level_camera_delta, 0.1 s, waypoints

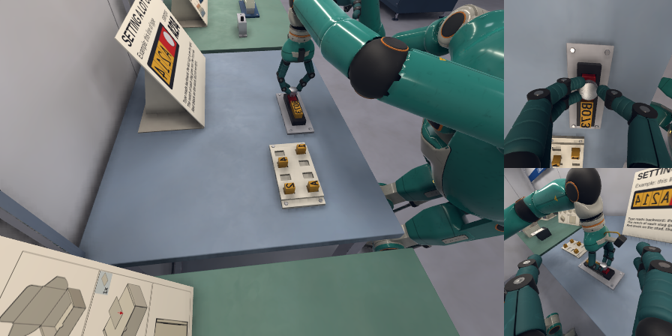R 221 265 779, -55 23 -80, -77 23 60, 126, tips 0 -75 146, 12 74 147, -12 74 147. L 127 430 678, 1 100 1, 99 -1 12, 17, tips 0 20 144, 12 -12 146, -12 -15 146. Base. Camera 495, 0 77 64, 100 0 0

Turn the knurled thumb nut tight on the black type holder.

R500500500 L500499499500553500486t500474488i500519492m500523490 B500500500
